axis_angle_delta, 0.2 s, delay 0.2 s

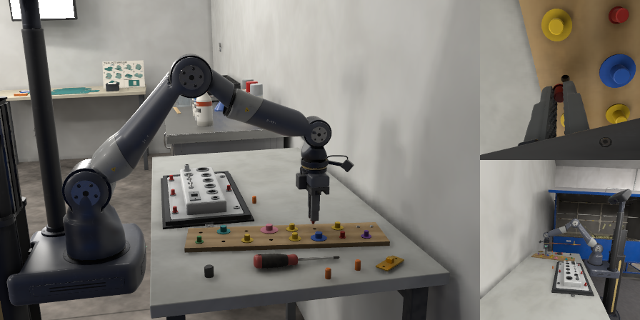R 621 -28 49, 0 0 -100, -2 -100 0, 10. Base. Camera 237 -1196 531, 16 95 -26, 99 -17 -3

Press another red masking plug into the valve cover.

position: -2.7 8.0 2.3; gripper: 0.0
base: 0.0 0.0 0.0
